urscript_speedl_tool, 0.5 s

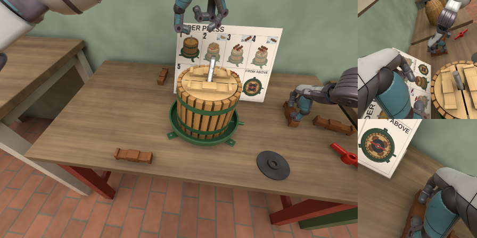R 471 477 443, 0 100 1, 26 -1 97, 19, tips 24 30 134, 25 85 135, 9 55 89. L 57 182 484, 2 100 -2, -97 2 -25, 30, tips 24 -23 134, 24 -93 136, 8 -54 92. Base. Camera 504, 0 76 65, 100 0 0

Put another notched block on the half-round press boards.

speedl(in_tool([0.039, -0.018, -0.122, 0.00, 0.01, -0.03]), a=5) # right
rq_move(246) # right
set_thumb([0.000, 0.007, -0.002]) # right
set_index([0.001, -0.007, -0.003]) # right
set_middle([0.000, 0.000, -0.004]) # right
speedl(in_tool([-0.238, 0.061, -0.024, 0.01, -0.03, -0.94]), a=5) # left
rq_move(189) # left
set_thumb([0.000, 0.000, 0.000]) # left
set_index([0.000, 0.000, 0.000]) # left
set_middle([0.000, 0.000, 0.000]) # left
set_base([0.000, 0.000, 0.000])
